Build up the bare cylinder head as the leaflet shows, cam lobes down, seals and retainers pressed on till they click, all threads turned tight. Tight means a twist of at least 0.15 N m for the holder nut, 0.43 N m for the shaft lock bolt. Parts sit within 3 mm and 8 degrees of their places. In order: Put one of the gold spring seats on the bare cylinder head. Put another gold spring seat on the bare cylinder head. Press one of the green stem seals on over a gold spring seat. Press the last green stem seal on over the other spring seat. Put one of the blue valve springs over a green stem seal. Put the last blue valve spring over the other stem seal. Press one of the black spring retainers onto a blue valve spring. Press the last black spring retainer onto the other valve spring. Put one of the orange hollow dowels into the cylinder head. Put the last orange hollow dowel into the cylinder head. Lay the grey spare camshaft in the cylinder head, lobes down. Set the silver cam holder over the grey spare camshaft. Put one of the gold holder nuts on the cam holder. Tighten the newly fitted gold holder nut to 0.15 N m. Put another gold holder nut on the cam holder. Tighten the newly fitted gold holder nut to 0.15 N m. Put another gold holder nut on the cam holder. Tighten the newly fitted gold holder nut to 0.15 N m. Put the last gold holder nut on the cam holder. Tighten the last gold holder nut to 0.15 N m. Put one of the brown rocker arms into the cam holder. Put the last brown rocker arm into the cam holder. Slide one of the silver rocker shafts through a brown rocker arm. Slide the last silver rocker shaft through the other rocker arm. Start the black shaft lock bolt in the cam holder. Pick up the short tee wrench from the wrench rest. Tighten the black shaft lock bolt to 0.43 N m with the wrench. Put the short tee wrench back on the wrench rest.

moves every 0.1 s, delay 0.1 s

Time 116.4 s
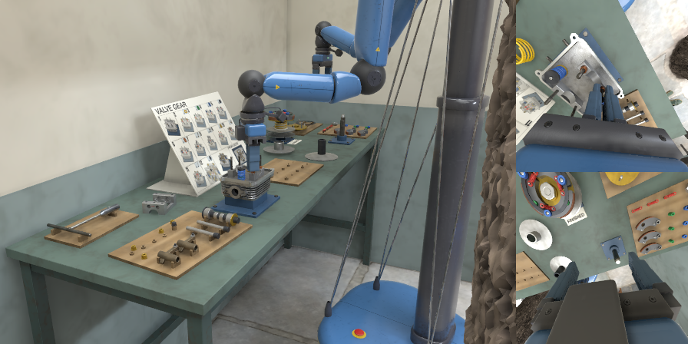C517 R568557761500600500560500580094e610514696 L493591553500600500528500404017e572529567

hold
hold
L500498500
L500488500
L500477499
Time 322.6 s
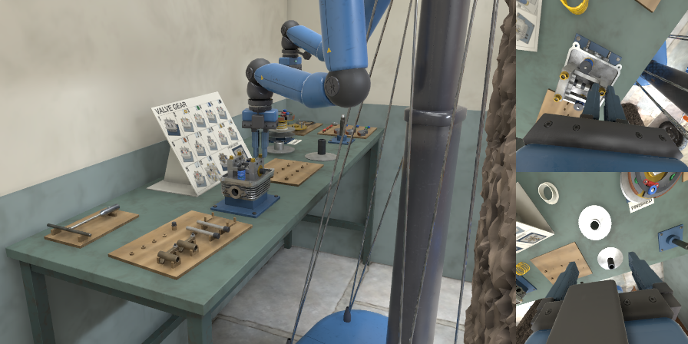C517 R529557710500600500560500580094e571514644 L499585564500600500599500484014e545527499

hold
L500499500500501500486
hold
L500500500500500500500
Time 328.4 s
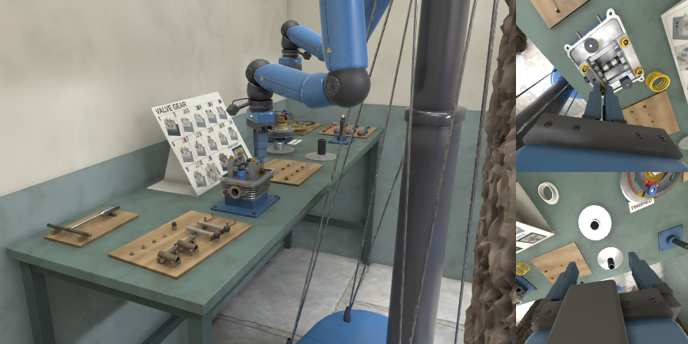C517 R529557710500600500560500580094e571514644 L499585564500600500464500593010e545527499

L500499500500505500500
L500499500500524500500
L500499500500541500500
L500499500500531500500
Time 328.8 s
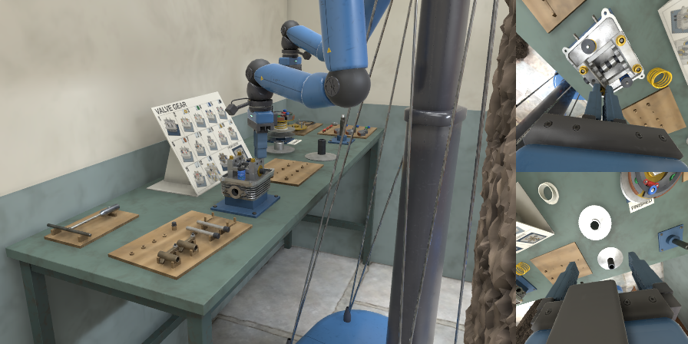C517 R529557710500600500560500580094e571514644 L499585564500600500479500598010e545527499

hold
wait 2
L500499500500500500510
L500499500500500500509
hold
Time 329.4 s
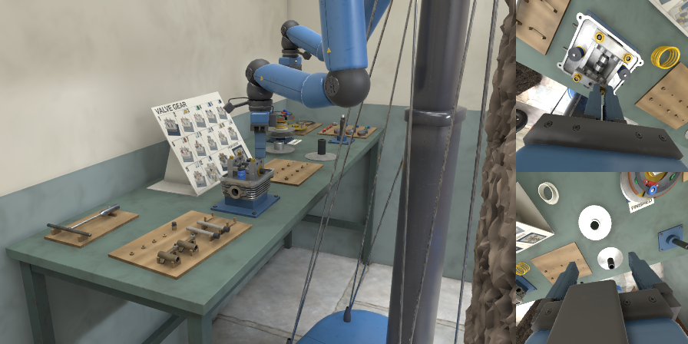C517 R529557710500600500560500580094e571514644 L499585564500600500506500600010e545527500

hold
hold
hold
L500496499
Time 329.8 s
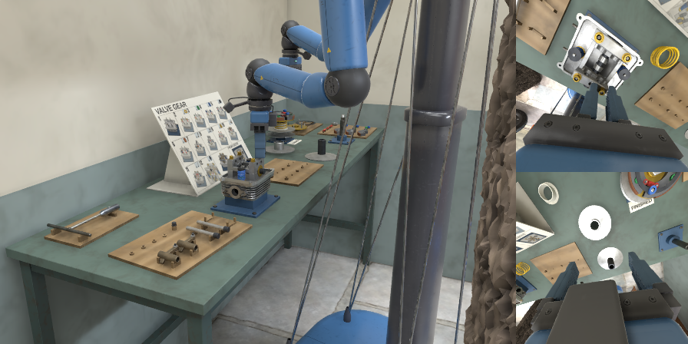C517 R529557710500600500560500580094e571514644 L499585564500600500506500600019e545527500

L499488497
L495486491500497500500
L490491484500492500500
L483496473500487500500
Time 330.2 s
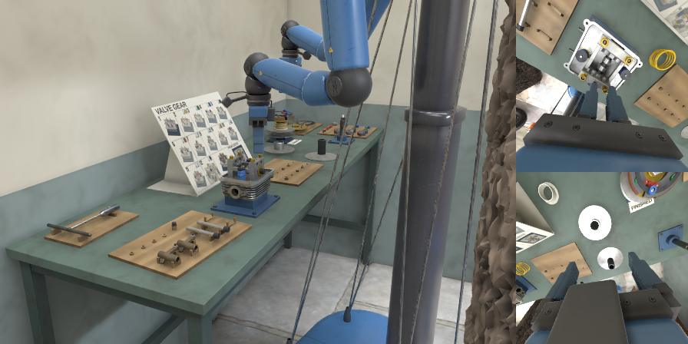C517 R529557710500600500560500580094e571514644 L497581561500600500502500600019e546527499

L475499461500483501500
L469501455500481501500
L464503455499480500500
L459507459499481500500
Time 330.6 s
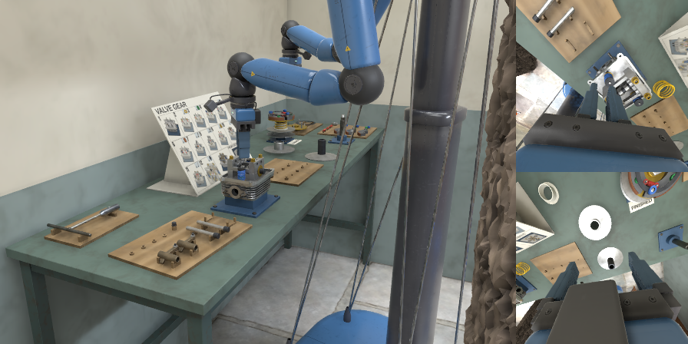C517 R529557710500600500560500580094e571514644 L485580544500600501476499597019e553526502

L453511465499483500500
L453514470499485500500
L458516471499486501500
L468518467499486501500
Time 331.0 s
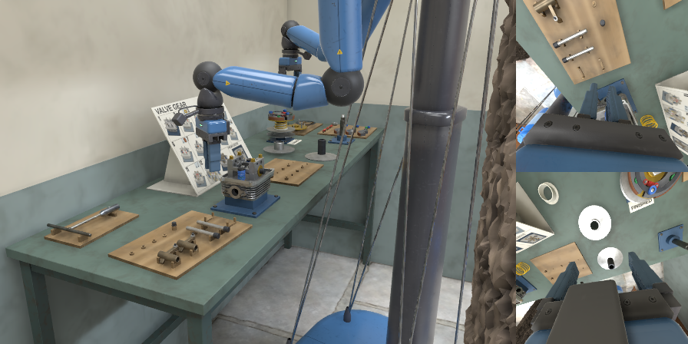C517 R529557710500600500560500580094e571514644 L465586530501600501452500588019e545529513

L481520462499484501500
L492523457499482501500
L500525451500480500500
L503526449500480500500
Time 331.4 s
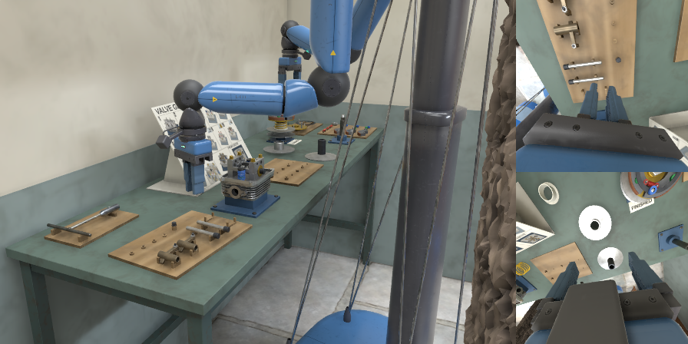C517 R529557710500600500560500580094e571514644 L458595512500600500431500573019e538529515

L503526452499481501500
L502524462499485500500
L502521477499491500500
L501515489499495500500
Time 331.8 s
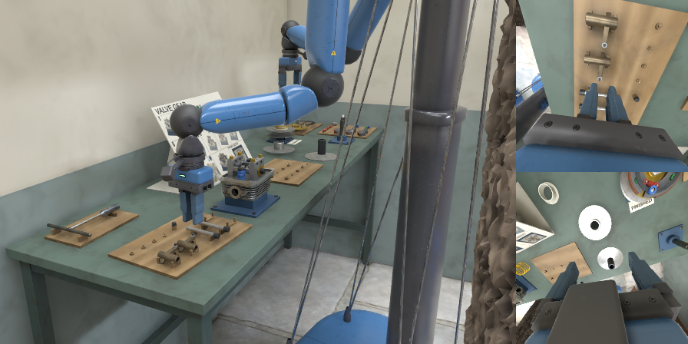C517 R529557710500600500560500580094e571514644 L459606494500600501415500553019e534529516

L501507496
hold
hold
hold
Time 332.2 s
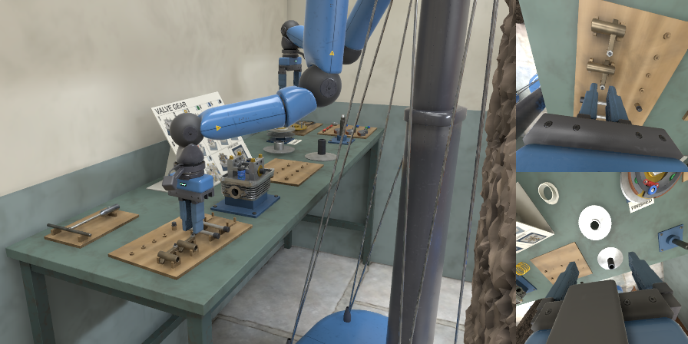C517 R529557710500600500560500580094e571514644 L459609492500600500414500551019e533529515

hold
hold
L500500500
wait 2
L500507500
L499514500
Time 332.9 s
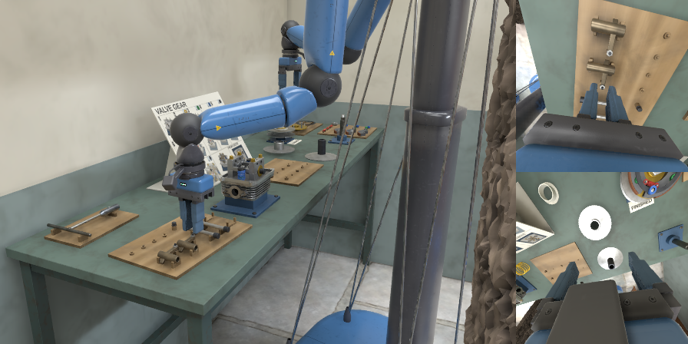C517 R529557710500600500560500580094e571514644 L459609492500600500414500551019e533529515

L499513500
L500509500
L500504500
hold
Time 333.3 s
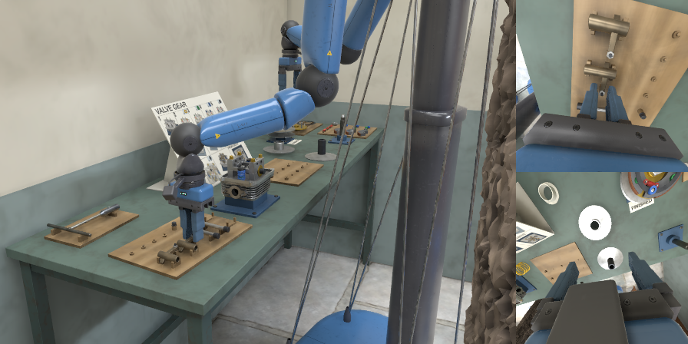C517 R529557710500600500560500580094e571514644 L459615492501600500414500551019e531529515

hold
hold
L500500500500500500481
hold
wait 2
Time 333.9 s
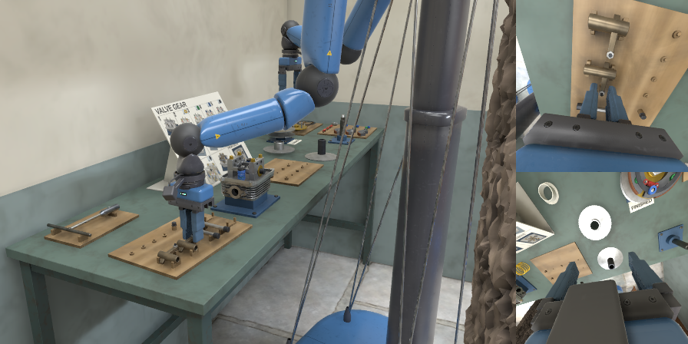C517 R529557710500600500560500580094e571514644 L459615492500600500414500551009e531529515

hold
hold
L500497500
L500486500
L500475501
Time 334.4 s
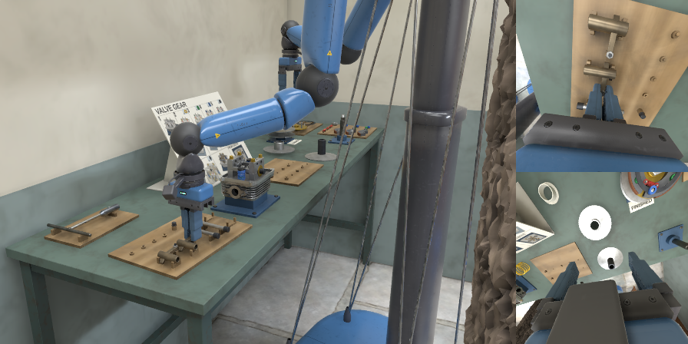C517 R529557710500600500560500580094e571514644 L459613492500600500414500551009e531529515

L500468506
L501467514500499500500
L500469527
L499470539500499500500
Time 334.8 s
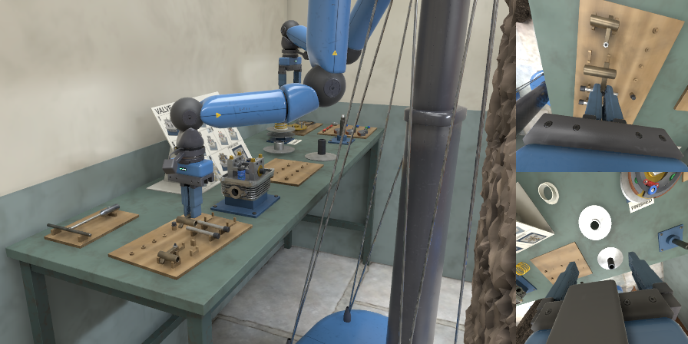C517 R529557710500600500560500580094e571514644 L459599497500600500413500550009e535529516

L498469546
L498468550501499500500
L502469549501498500500
L506472544
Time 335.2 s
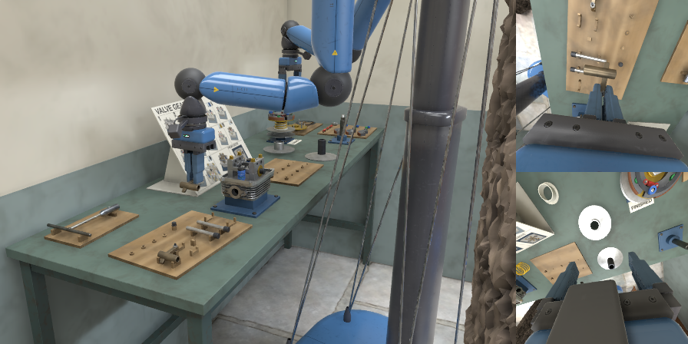C517 R529557710500600500560500580094e571514644 L459585517499600500413500549009e539529515

L509480531
L513488519501499499500
L518493519
L523495525500499500500
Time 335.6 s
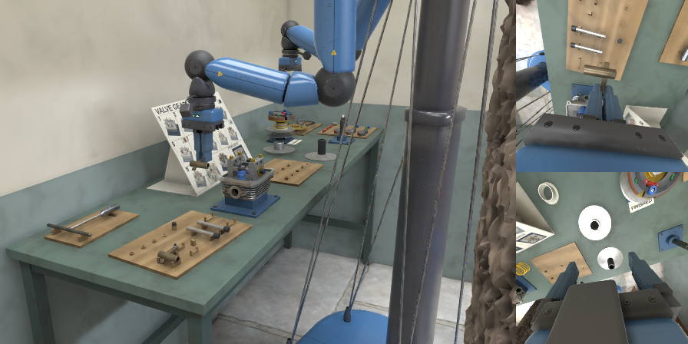C517 R529557710500600500560500580094e571514644 L464578530500600500412500547009e541529514

L527497537500499500500
L529498548500499500500
L530499553501498500500
L530500553
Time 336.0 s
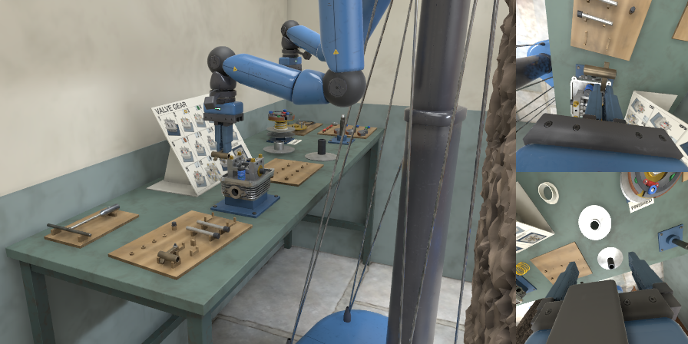C517 R529557710500600500560500580094e571514644 L478576551499600499411500545009e545528508

L529500551501499499500
L526501548500498499500
L520503537
L514506525
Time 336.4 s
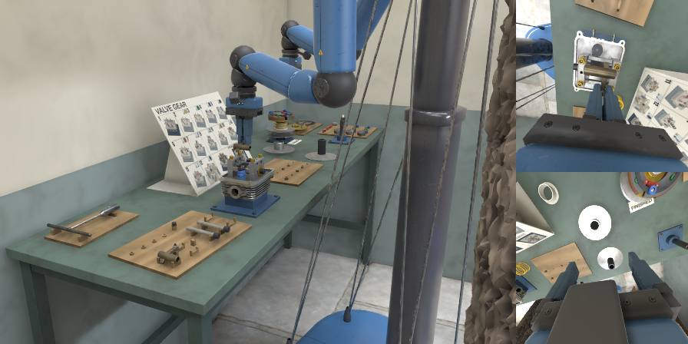C517 R529557710500600500560500580094e571514644 L489577569500600499410500543009e540529508

L507511514
L502515505501500500500
L500511501
hold
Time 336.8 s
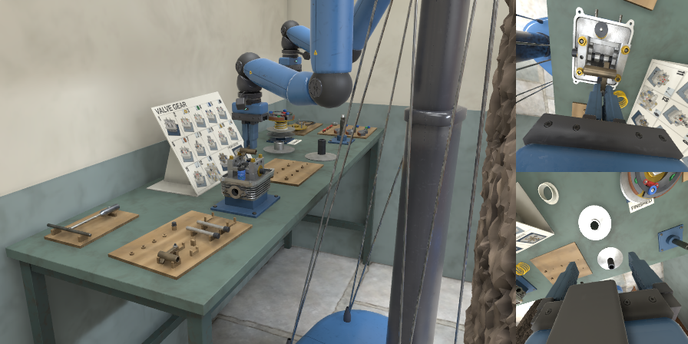C517 R529557710500600500560500580094e571514644 L491582574500600500410500543009e538529510

hold
L500500500
hold
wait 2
L501502499500501500500
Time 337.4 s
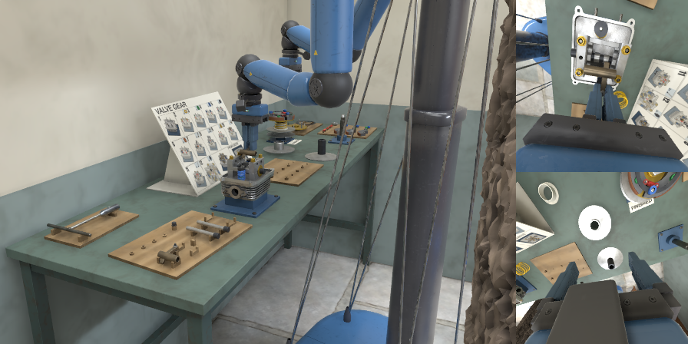C517 R529557710500600500560500580094e571514644 L491582574500600500410500543009e538529510

L501504499500502500500
L500505499
L500506500
L500507500
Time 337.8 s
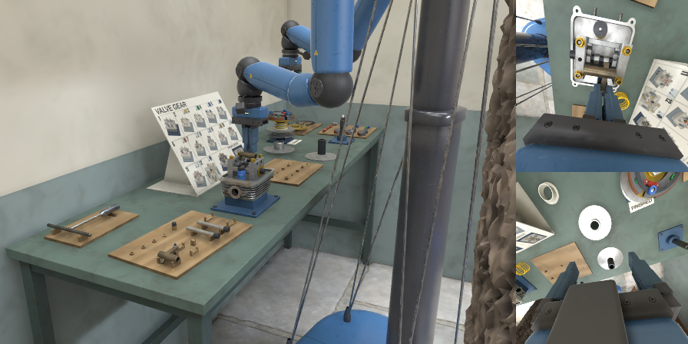C517 R529557710500600500560500580094e571514644 L491584574500600500411500545009e538529509

L500508500
L500507500
L500505500
L501503500
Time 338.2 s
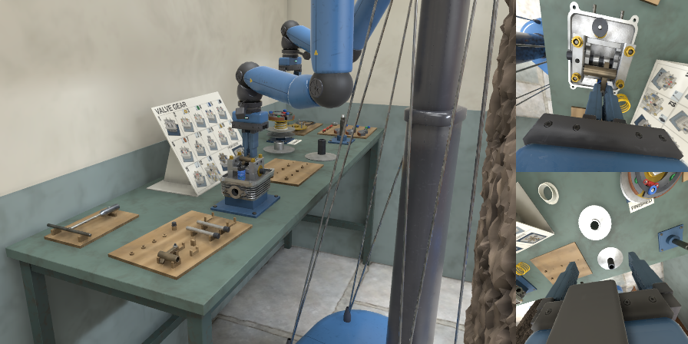C517 R529557710500600500560500580094e571514644 L491588574500600500411500545009e538529509

hold
hold
L500501500500500500510
hold
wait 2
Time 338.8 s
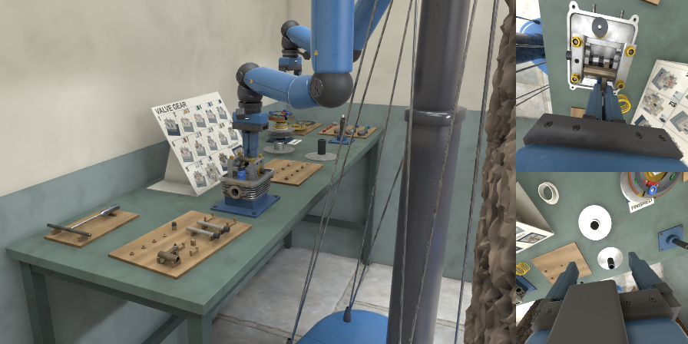C517 R529557710500600500560500580094e571514644 L491588574500600500411500545009e538529509

hold
hold
L501493499
L501482499
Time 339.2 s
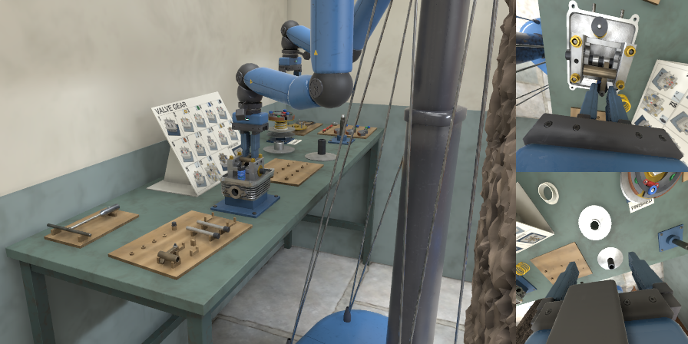C517 R529557710500600500560500580094e571514644 L491588574500600500411500545019e538529509

L499479495
L495484489
L490491477
L485496463500501500500
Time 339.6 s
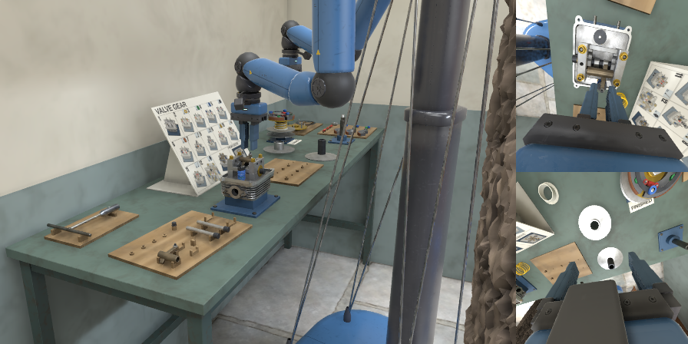C517 R529557710500600500560500580094e571514644 L490581571500600500411500545019e539529508

L481499452
L477501446500501500500
L473503446
L468505450499501500500
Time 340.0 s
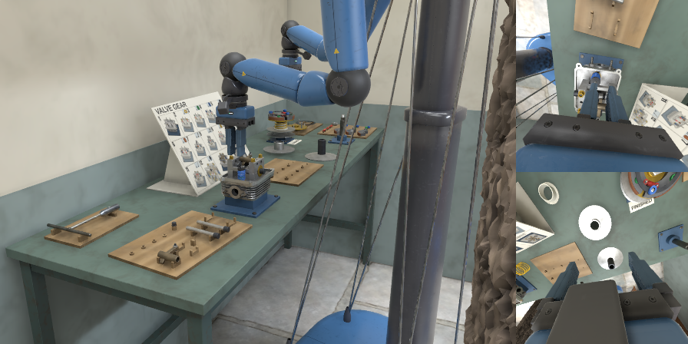C517 R529557710500600500560500580094e571514644 L481580549501600501411500546019e547528506

L468506461
L473507475499501501500
L476507482
L477508482
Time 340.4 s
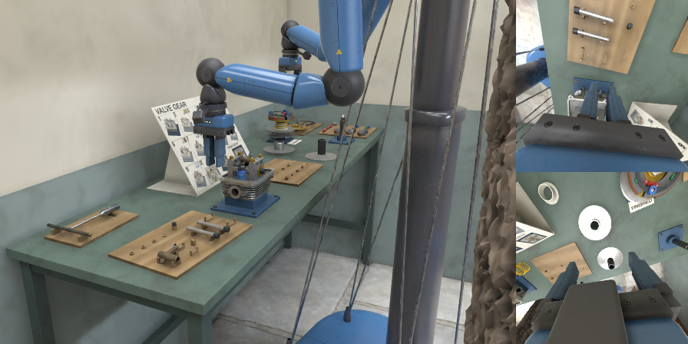C517 R529557710500600500560500580094e571514644 L468583534500600501412500547019e545529512

L477511473
L476515461499501500500
L480519451
L487522445500501501500
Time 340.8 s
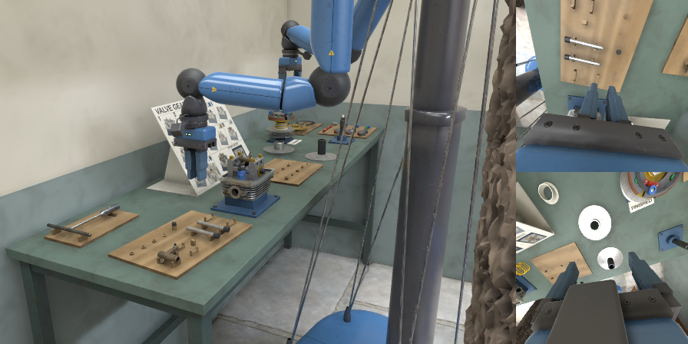C517 R529557710500600500560500580094e571514644 L457589520501600500412500548019e538529515

L492523442500501501500
L494523441499501500500
L494522443499501500500
L494521446499501501500
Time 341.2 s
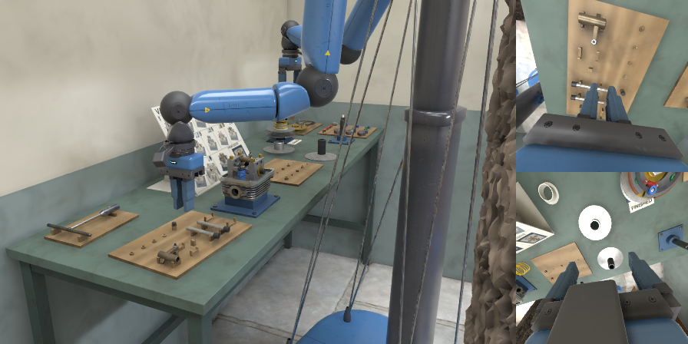C517 R529557710500600500560500580094e571514644 L453599495501600501413500549019e531529515

L495520457499501501500
L497519474
L499514488
L500506495
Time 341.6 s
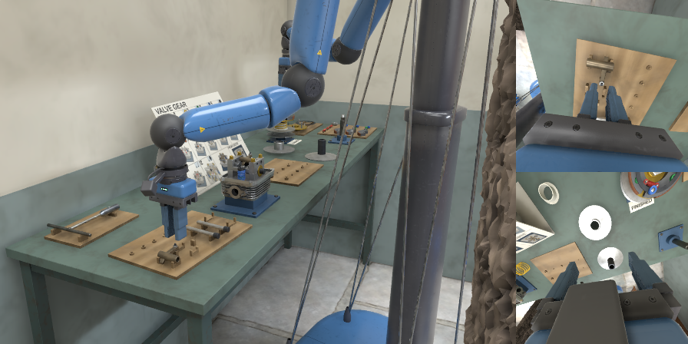C517 R529557709500600500560500580094e571514644 L452608479500600501414500550019e523529510

L500501499
L500500500
hold
hold
hold
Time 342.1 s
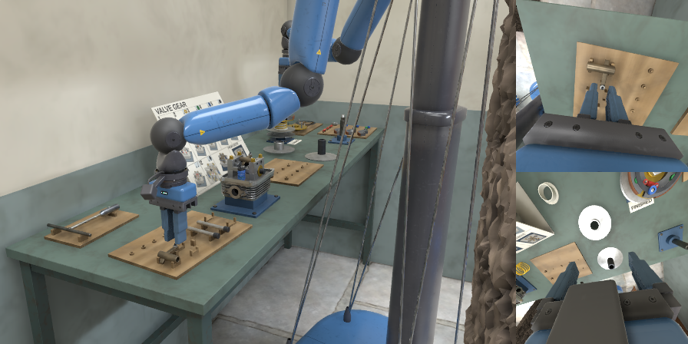C517 R529557710500600500560500580094e571514644 L452609478500600500414500550019e522528510

hold
hold
L500507500
L499514500
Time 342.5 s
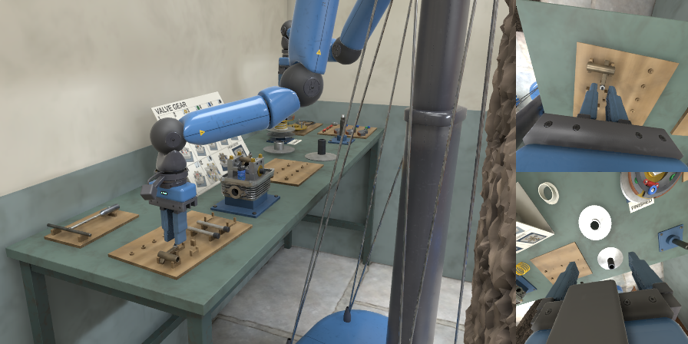C517 R529557710500600500560500580094e571514644 L451609478500600500414500550019e522528510

L499512500
L500508500
L500504500
hold
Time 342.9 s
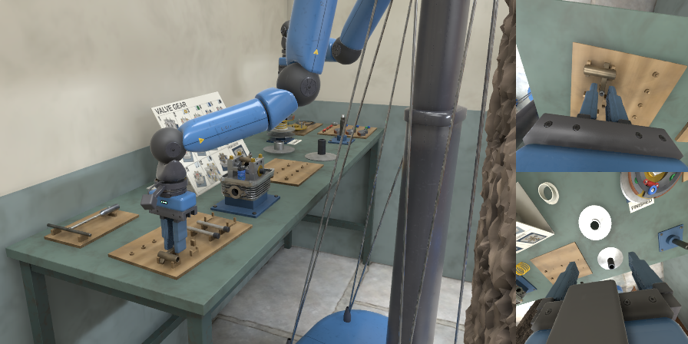C517 R529557710500600500560500580094e571514644 L451614478500600500414500550019e520528509

hold
hold
L501500500500500500481
hold
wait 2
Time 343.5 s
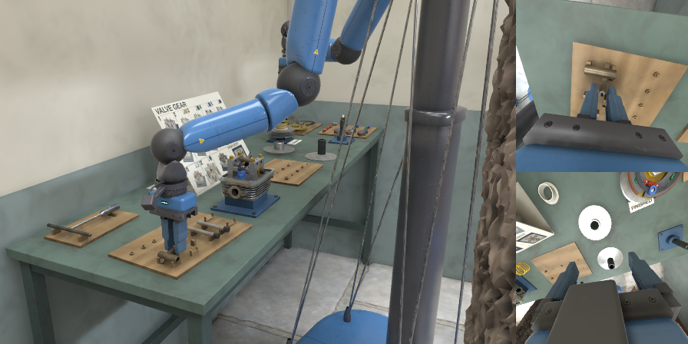C517 R529557710500600500560500580094e571514644 L451615479500600500414500550016e520528509

hold
hold
L500492500
L500479500
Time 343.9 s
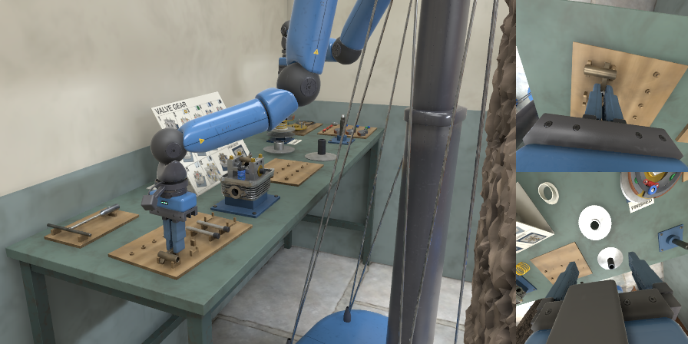C517 R529557710500600500560500580094e571514644 L451614479500600500414500550009e520528509

L500471503500497500500
L501470508500491500500
L502474515500482499500
L502480523500472500500
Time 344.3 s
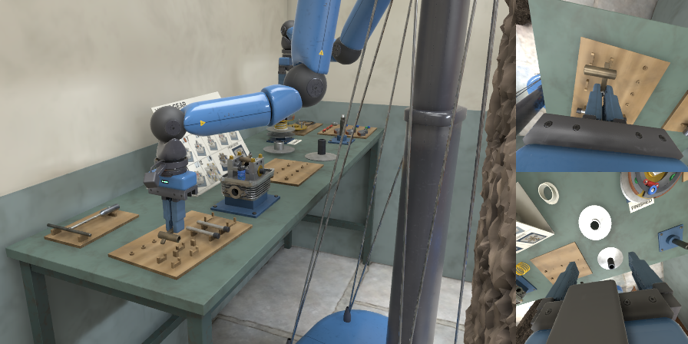C517 R529557710500600500560500580094e571514644 L452602481500600500409500541009e524529511

L502484529500464500500
L503484533500458500500
L504483535501456500500
L504482536501455500500
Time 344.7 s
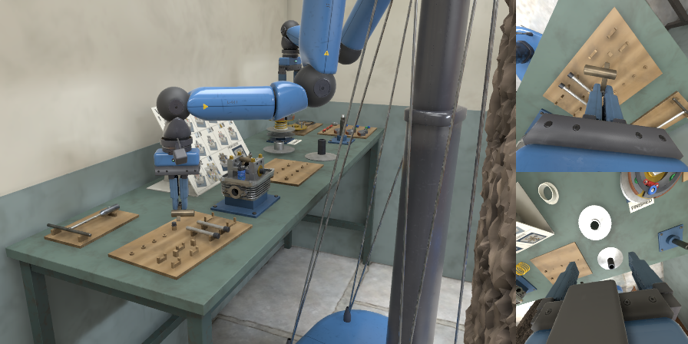C517 R529557710500600500560500580094e571514644 L453594494500600499401500485009e530529514

L503483536501455500500
L503483536500455500500
L504483536500455500500
L504482536501455500500
